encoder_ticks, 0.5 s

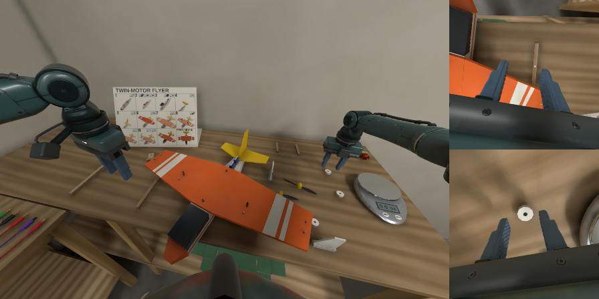R joints 90 43 -109 46 104 -76 -158, 581 -444 46, 0 0 -100, -37 -93 0, 42. L joints 109 64 -94 117 103 -96 30, 390 268 209, 1 -1 -100, 41 91 0, 45. Torso joints 372. Base. Head 0 38. Camera 116 0 493, 79 0 -62, 0 -100 0
3070,2542,810,2569,3226,1178,253,42,3284,2774,974,3382,3218,951,2388,45,372,0,0,2048,2048,2480

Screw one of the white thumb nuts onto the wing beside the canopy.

3026,2529,821,2543,3223,1208,242,42,3284,2774,974,3382,3218,951,2388,45,372,0,0,2048,2048,2480
